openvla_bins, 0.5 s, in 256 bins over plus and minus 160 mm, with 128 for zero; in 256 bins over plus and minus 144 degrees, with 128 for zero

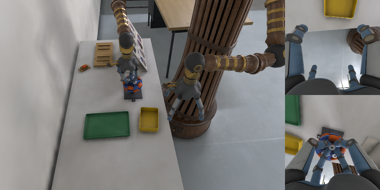R -90 -100 1245, -1 66 75, 42 -67 60, 21, tips 0 -21 178, 20 0 178, 0 20 177, -21 -1 178. L 209 53 1019, -2 66 75, -72 -52 45, 195, tips 0 110 179, 110 0 179, 0 -110 179, -110 0 179. Base. Camera 991, 2 -66 -75

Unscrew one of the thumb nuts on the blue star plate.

128 125 123 127 154 157 27 128 128 128 129 128 128 128 128 128 127 128 128 128 128 128 128 128 128 255 128 128 128 128 128 128 128 128 128 128 128 128 128 128 128
